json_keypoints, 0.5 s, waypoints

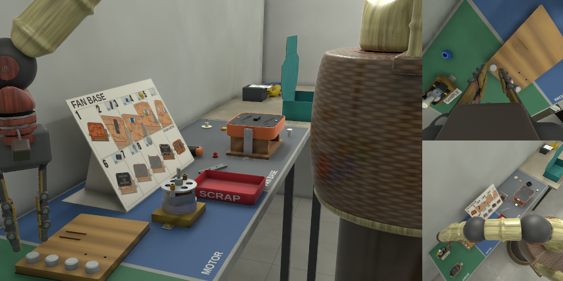R 505 591 72, 0 0 -100, -49 -87 0, 30. Base. Camera -88 995 414, 49 -83 -27, -86 -51 0
{"arm": {"points": [505.1, 590.9, 192.2, 517.3, 613.3, 72.2, 492.6, 569.4, 72.1]}, "base": [0.0, 0.0, 0.000]}

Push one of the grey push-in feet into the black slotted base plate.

{"arm": {"points": [505.2, 588.5, 158.9, 517.8, 611.2, 39.1, 493.1, 567.3, 38.8]}}
